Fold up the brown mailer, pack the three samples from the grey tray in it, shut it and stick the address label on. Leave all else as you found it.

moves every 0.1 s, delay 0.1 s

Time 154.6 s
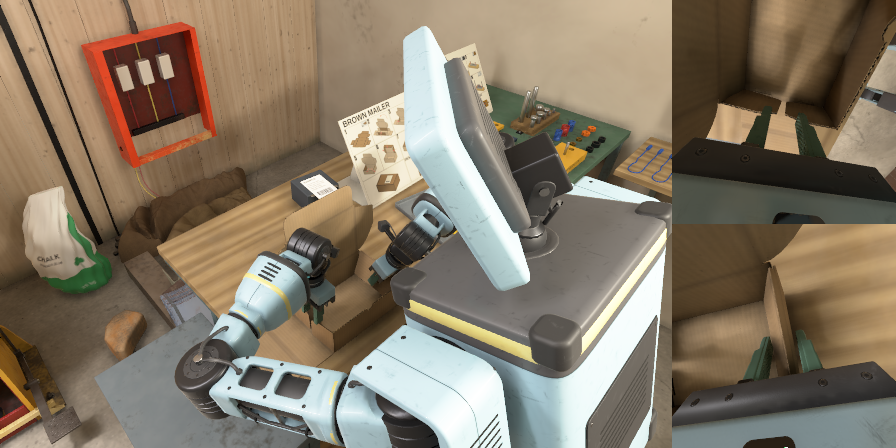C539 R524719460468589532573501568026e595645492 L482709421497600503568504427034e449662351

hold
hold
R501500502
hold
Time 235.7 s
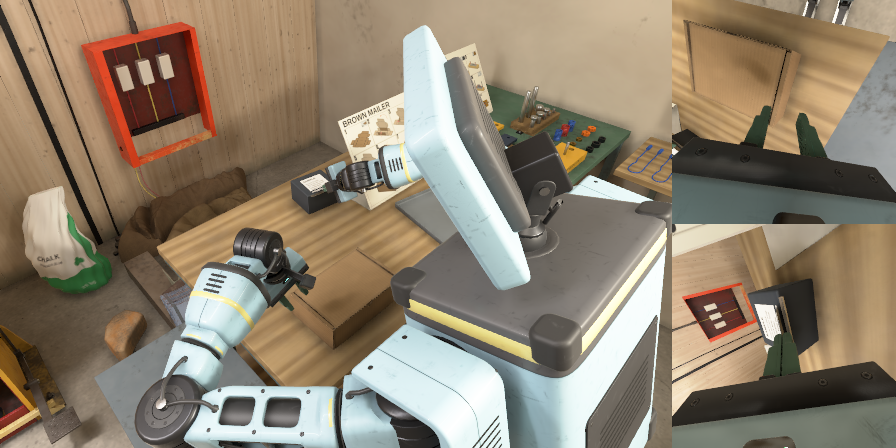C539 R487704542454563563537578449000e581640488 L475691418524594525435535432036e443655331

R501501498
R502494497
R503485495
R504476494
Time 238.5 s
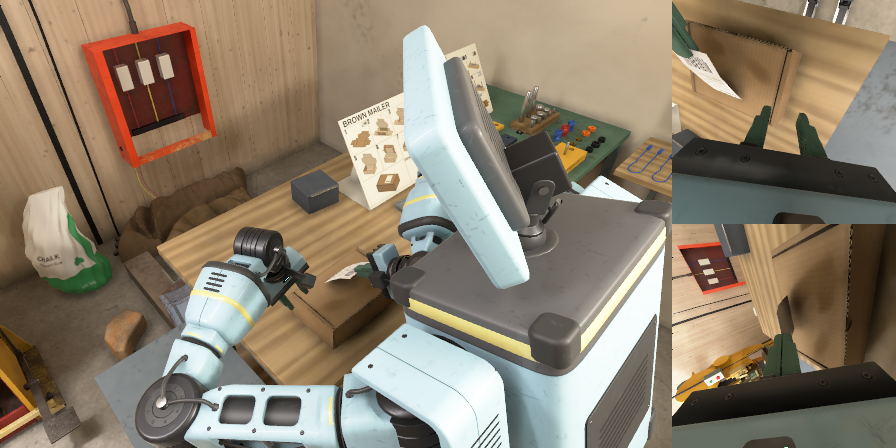C539 R510688437440556557540583461000e559622472 L475690418524594525435535432036e443655331

hold
R500500500
hold
hold
R500511499501500500500e493500493
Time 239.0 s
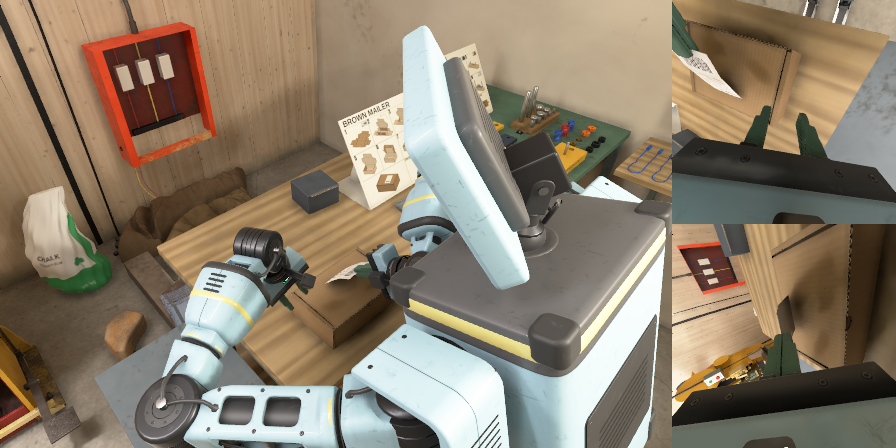C539 R510688437440556557540583461000e559622472 L475690418524594525435535432036e443655331

R501521498502500501500e486501487
R501524499502500502500e486509488
R501524499e490516493
R502521499501500501500
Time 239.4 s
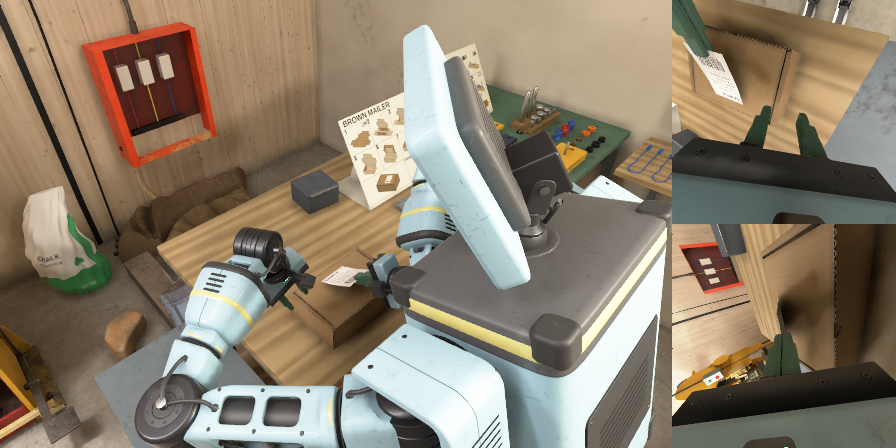C539 R510695436439554558539584463000e555624468 L475691418524594525435535432036e443655331

R502516498
R502515498
R502514498
R501508499
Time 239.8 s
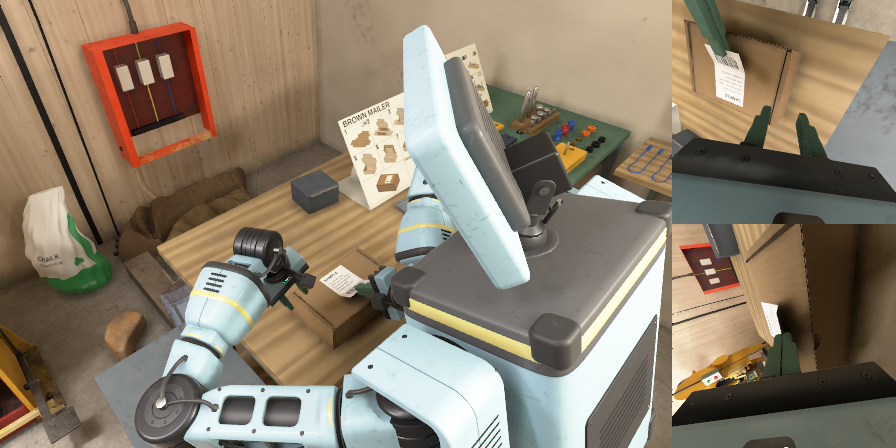C539 R511703436438553559538585464000e552630466 L475690418524594525435535432036e443655331

hold
hold
hold
L509505516495501501500
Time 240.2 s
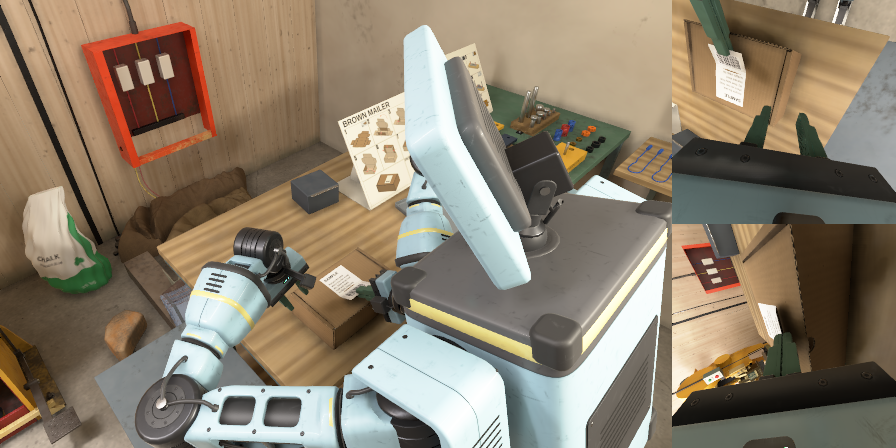C539 R511704435438551559537586465000e551632466 L475690418524594525435535432036e443655331

L519510532490501503500
L524512539488501504500
L523511539488501504500
L522511537489501504500
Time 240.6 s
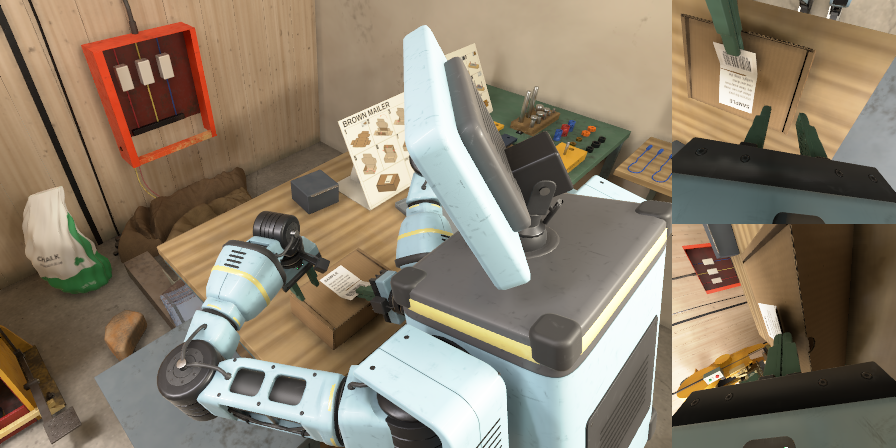C539 R511704435438551559536586465000e551632466 L481694429521597513433524429036e447655349

L522511536490501504500
L520513531491501505500
L517515524493501505500
L514517517495500504500
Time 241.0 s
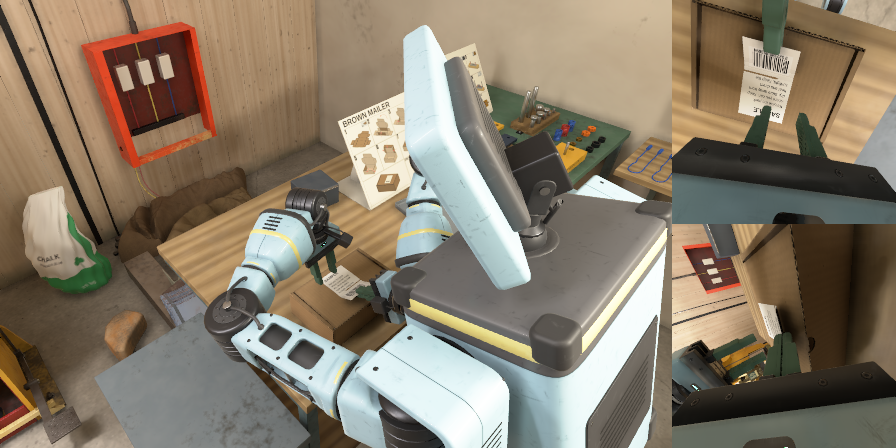C539 R511704435438551560536586465000e551632466 L491699444515599497431508428036e459653373

L510518513496500503500
L505516507498500502500
L502512502
L500509500
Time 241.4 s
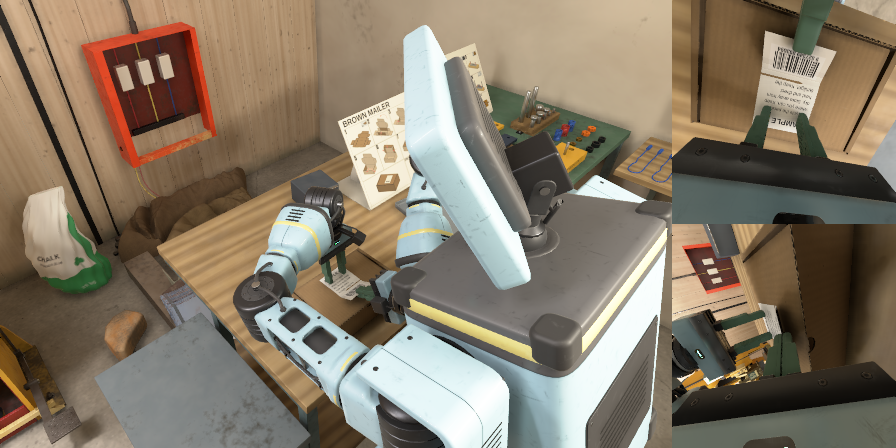C539 R511704435438551560536586465000e551632466 L495706450511599490431500428036e467654382

hold
R500504500
hold
R500503500498500498514
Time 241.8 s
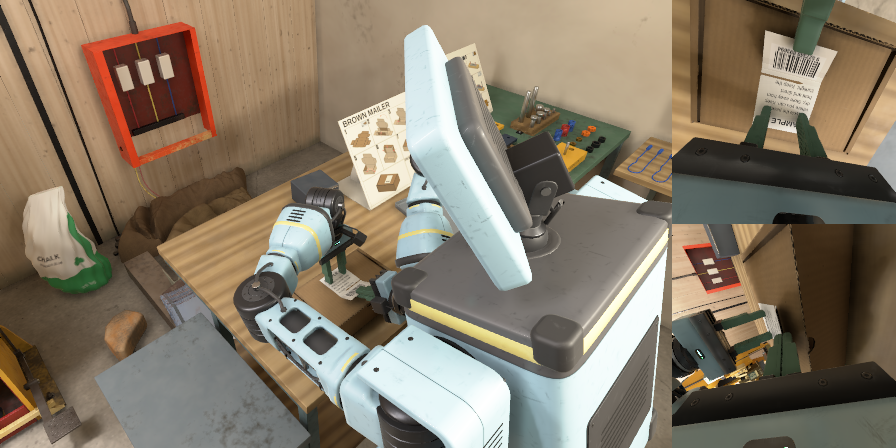C539 R511704435438551560536586465000e551632466 L495706450510599491431500428036e467654382

R500501500
R501497499
R507495493e496490494
R514494488498499498500e492485489
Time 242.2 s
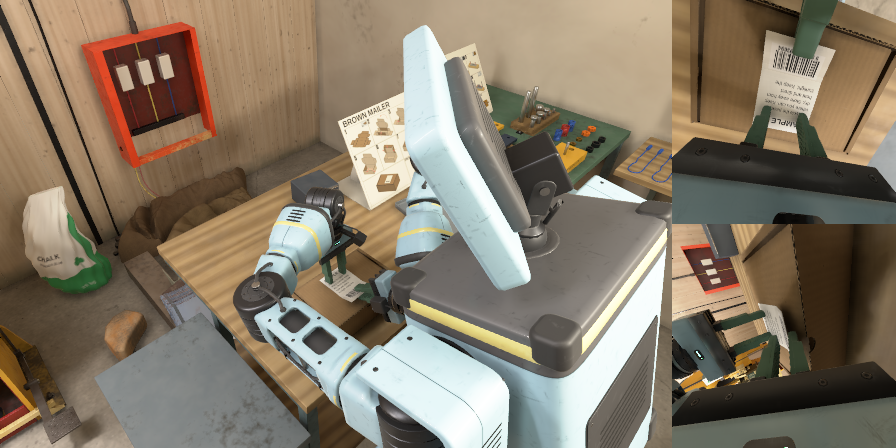C539 R511704435438552559537586464014e552632466 L495706450510599490431500428036e467654382

R520493494496500496500e501485499
R525493504493500493500e518490519
R525491522488500490500e545481541
R524492537484500487500
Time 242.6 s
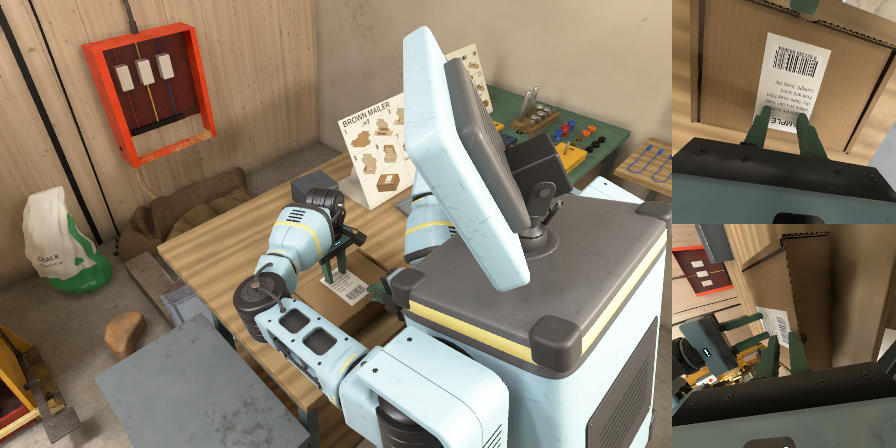C539 R520701433441559555543581459014e553626467 L495706450510599491431500428036e467654382

R522490544482499486500
R521489545481499487500e595468536
R519487545481499488500e592472521
R518485546482498489500e584480510
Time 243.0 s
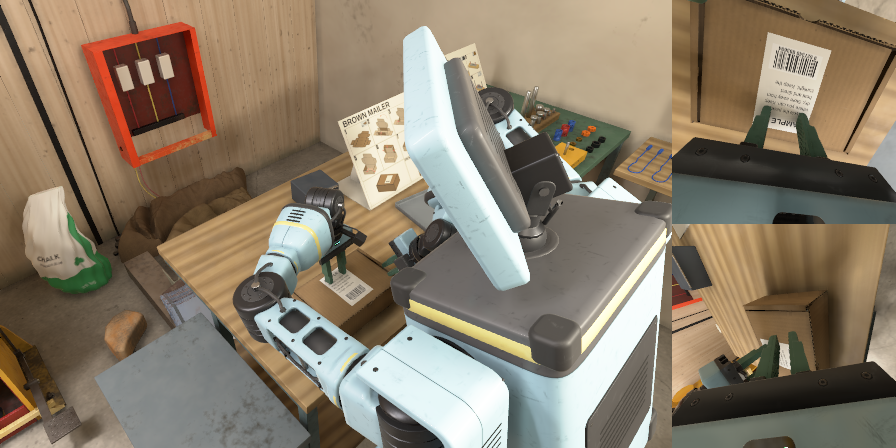C539 R530697450455581537557558442014e589613487 L495706450510599491431500428036e467654382

R519484546482498490500e573488502 Le502502499
R521485546483498490500e561500499
R523486545484497490500e553520502
R524486543485497491500e542530503
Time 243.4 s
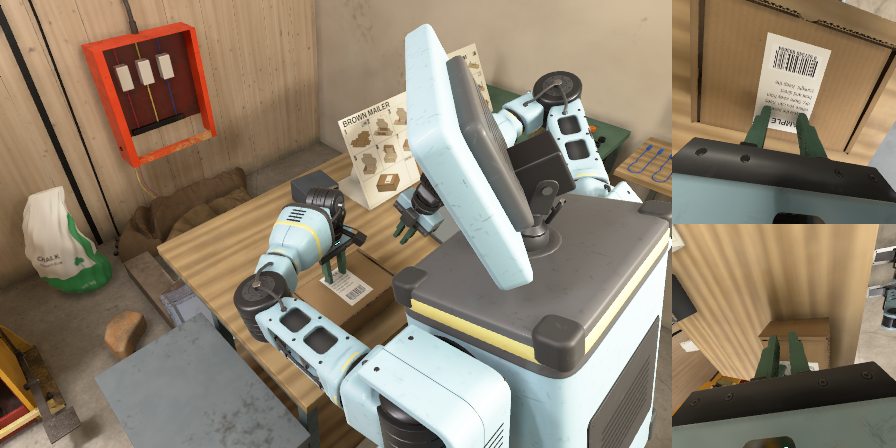C539 R539690470469594512565531431014e621608489 L495706450510599491431500428036e467654382

R518491528490497493500e523522502
R507497511496498497500
hold
hold
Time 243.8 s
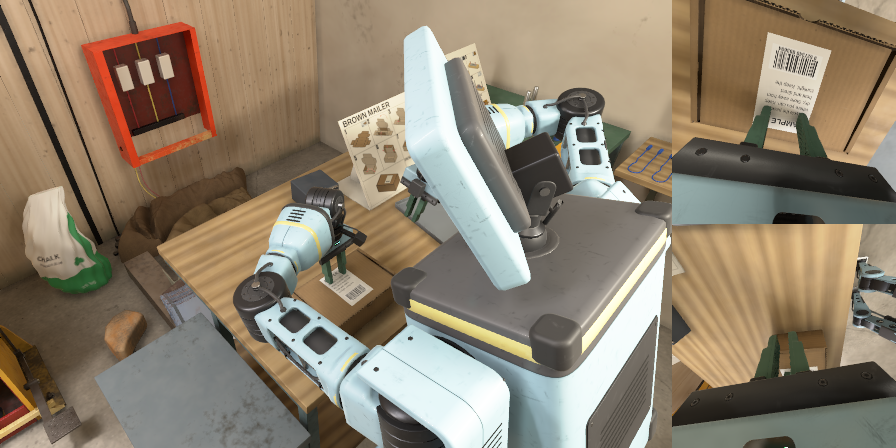C539 R546686482477597497570514430014e633617490 L495706450510599491431500428036e467654382

hold
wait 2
R500502502
hold
hold
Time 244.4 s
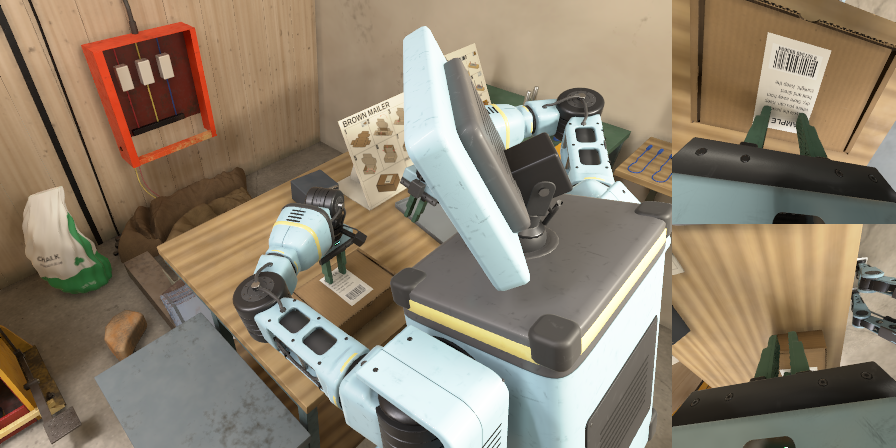C539 R546686482478597497570514430014e633617490 L495706450510599491431500428036e467654382

hold
L501501500503500502500
L503494498505500505500
L512492489508500508500
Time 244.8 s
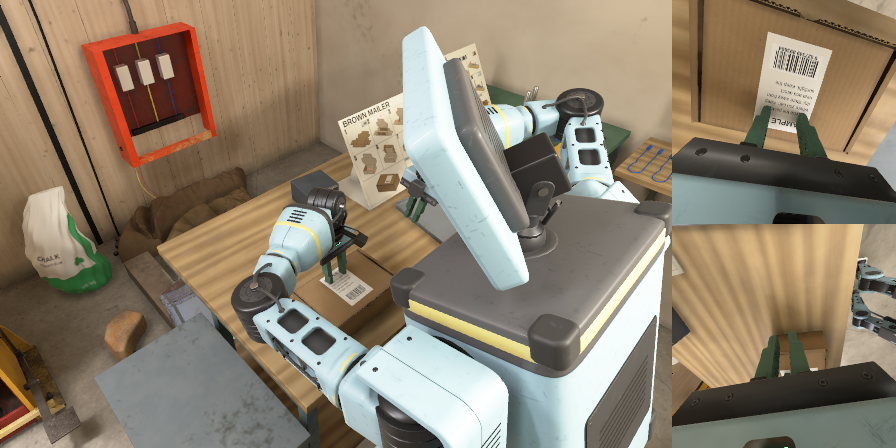C539 R546687482478597497570514430014e633617490 L496706450507599493431500428036e466654381

L519497480509500509500
L516508483507500506500
L507516493504500504500
L501513499
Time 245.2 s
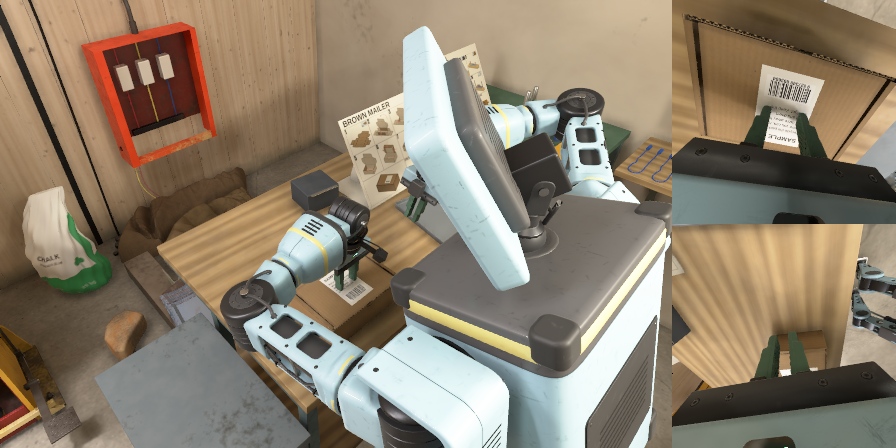C539 R546686482478597497570514430014e633617490 L502706444496600505431501428036e462654377

L500506500
L501499499500500500500
L503491497501500501500
L512490488502500502500
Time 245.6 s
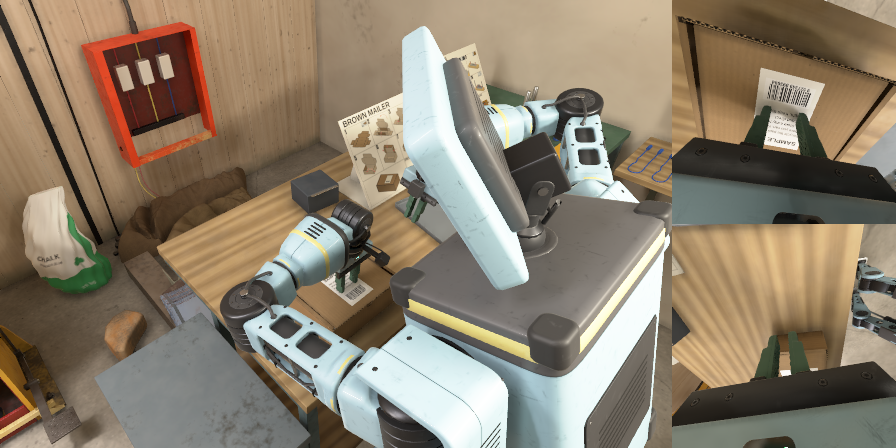C539 R546687483478597497570514430014e633617490 L502706443495600505431500428036e462654377

L521496479
L517509483
L507517493500500500500
L501514499
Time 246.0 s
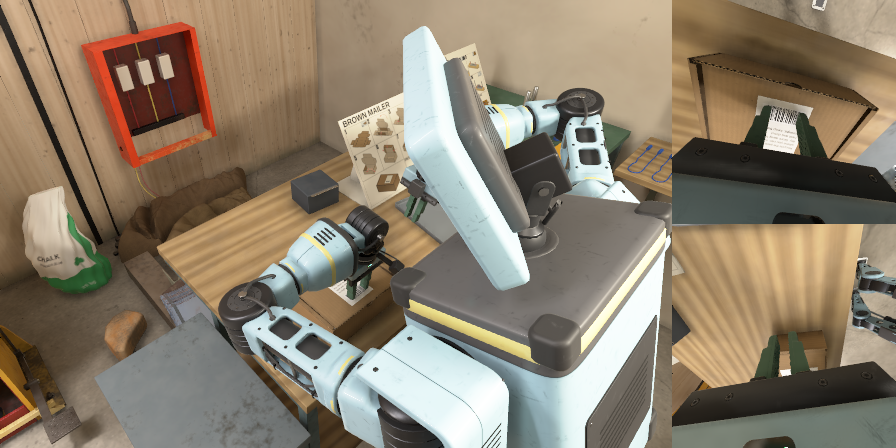C539 R546686482478597497570514430014e633617490 L509707437493599507431500428036e461654376

hold
hold
hold
hold
R499500501500500500540 L497487497500500500534
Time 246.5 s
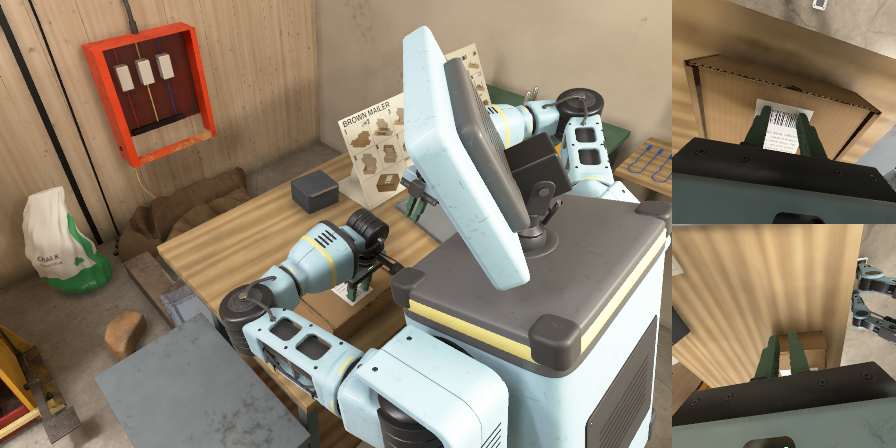C539 R546687482478597497570514430014e633617490 L509707437493599508431500428036e462655376

R499500501500500500540 L491468492500500499500
R500499500500500500540 L479464484502500498500
R500500499500500500540 L468476473503500497500
L462482467504500496500
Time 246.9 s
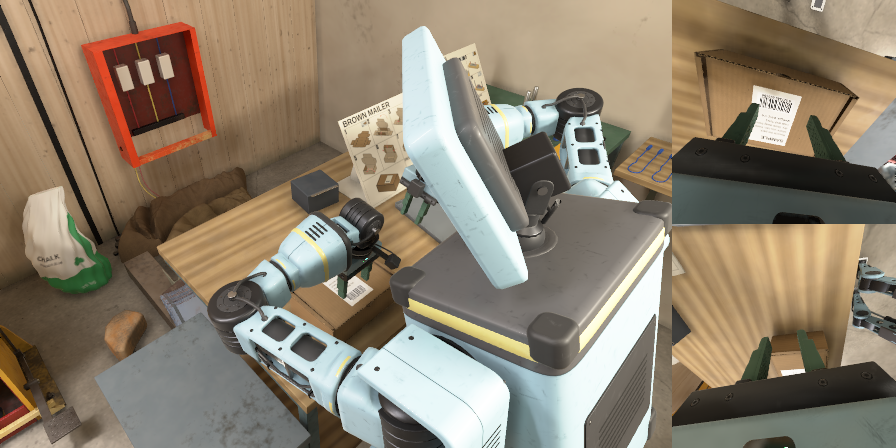C539 R546686483478597497570514430044e633617490 L505697433494599509431502428070e457650371

L460483466504500496500
L460484467504500496500
L461484467503500496500
L461484466503500496500
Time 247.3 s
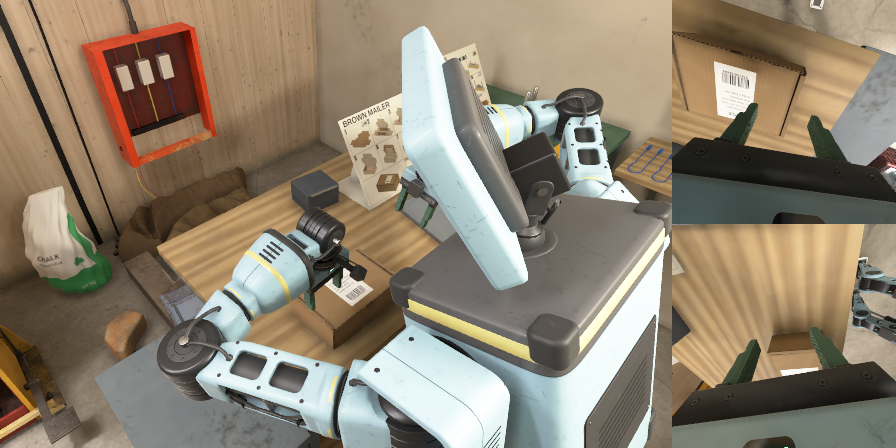C539 R545687482478597497570514430069e633617490 L487689418500599516431511428070e445648347

L463485468503500496500
L477491480502500498500
hold
hold
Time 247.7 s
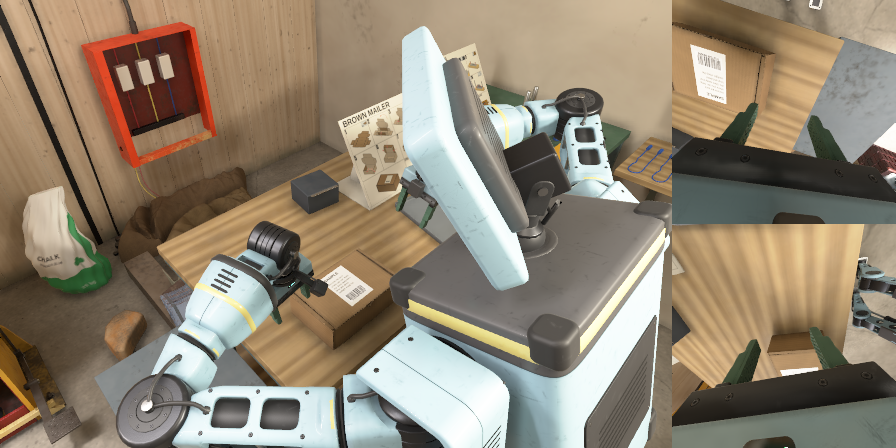C539 R545686482478597497570514430069e633617490 L473683405505598520432518429070e441646325

hold
hold
hold
R500499499
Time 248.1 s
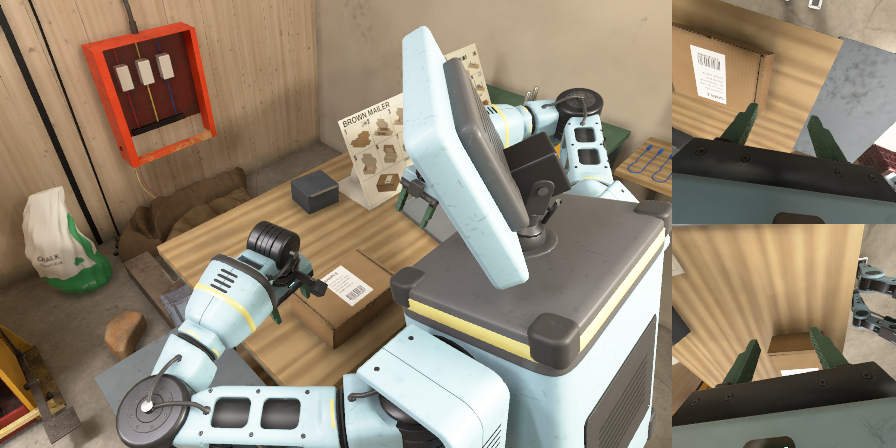C539 R546687483478597497570514430069e633617490 L473683406505598520432518429070e441646326

R501499499
hold
R500500499
hold
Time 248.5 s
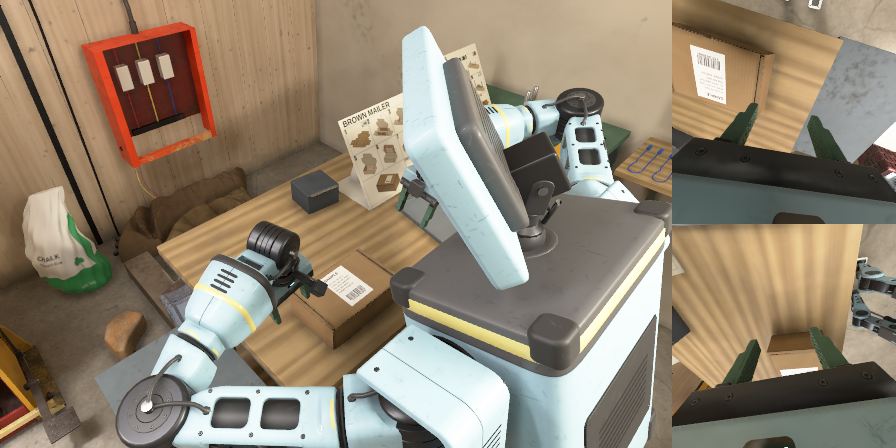C539 R546686482478597497570514430069e633617490 L473683406504598520432517429070e441646326

hold
hold
hold
hold
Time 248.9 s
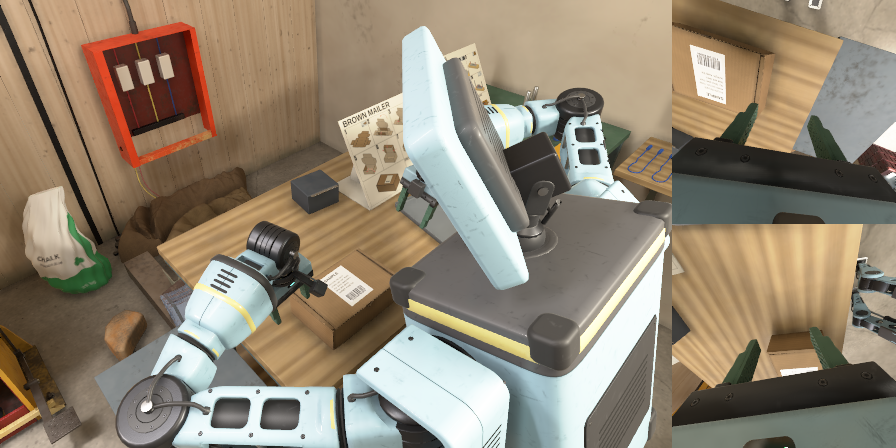C539 R546686482478597497570514430069e633617490 L473683406504598520432517429070e441646326

hold
hold
hold
hold
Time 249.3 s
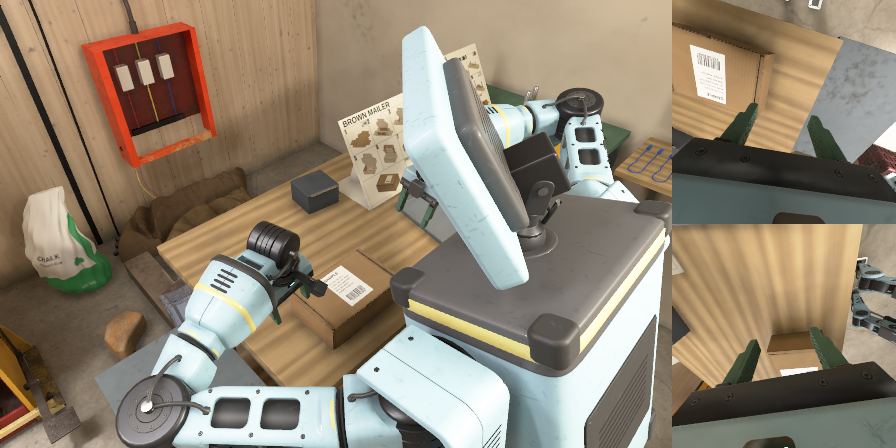C539 R546686482478597497570514430069e633617490 L473683406504598520432518429070e441646326

done
